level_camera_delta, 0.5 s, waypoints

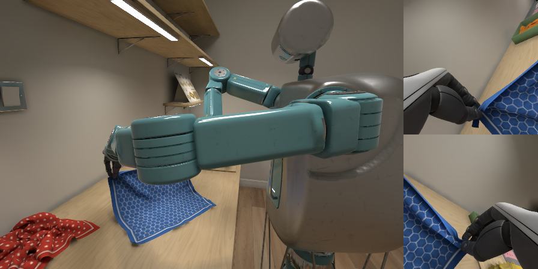R -81 291 824, -22 94 26, -67 -34 66, 0, tips 16 42 123, 21 56 124, 4 58 124. L -299 281 640, -22 94 26, 63 34 -70, 0, tips 15 -38 125, 20 -49 125, 4 -48 125. Base. Camera 1220, 0 22 98, 100 -1 0

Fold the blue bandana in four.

R508507490496500497500t501507498i499494498m500499500 L509510490495499496500t502482494i499510497m500503499 B500500500
